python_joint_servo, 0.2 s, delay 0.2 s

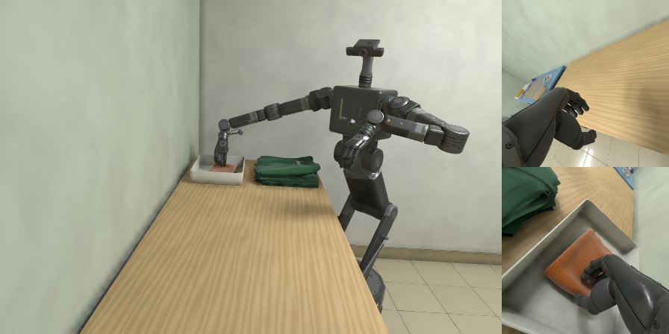R joints 47 61 -55 35 112 -69 -91, 424 -602 47, -8 -12 -99, 65 75 -14, 28, tips 15 25 124, 22 69 125, 4 67 125, -13 68 122, -27 70 109. L joints 53 70 -56 139 41 -78 65, 398 246 252, 14 0 -99, -99 1 -14, 40, tips 14 -19 124, 21 -74 125, 4 -75 125, -13 -75 122, -28 -77 110. Torso joints 378. Base. Camera 1654 1150 678, -61 -74 -29, -78 62 5
right.servo_j([0.825, 1.067, -0.955, 0.615, 1.959, -1.199, -1.585])
right.gripper.move(0.028)
right.move_thumb(0.015, 0.025, 0.124)
right.move_index(0.022, 0.069, 0.125)
right.move_middle(0.004, 0.067, 0.125)
right.move_ring(-0.013, 0.068, 0.122)
right.move_little(-0.027, 0.070, 0.109)
left.servo_j([0.928, 1.219, -0.973, 2.419, 0.713, -1.366, 1.140])
left.gripper.move(0.040)
left.move_thumb(0.014, -0.019, 0.124)
left.move_index(0.021, -0.074, 0.125)
left.move_middle(0.004, -0.075, 0.125)
left.move_ring(-0.013, -0.075, 0.122)
left.move_little(-0.028, -0.077, 0.110)
torso.move(0.378)
base.move(0.000, 0.000, 0.000)

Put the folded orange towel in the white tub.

right.servo_j([0.859, 1.159, -0.998, 0.746, 1.995, -1.213, -1.510])
right.gripper.move(0.034)
right.move_thumb(0.015, 0.021, 0.124)
right.move_index(0.021, 0.072, 0.125)
right.move_middle(0.004, 0.072, 0.125)
right.move_ring(-0.013, 0.072, 0.122)
right.move_little(-0.027, 0.075, 0.109)
left.move_thumb(0.015, -0.020, 0.124)
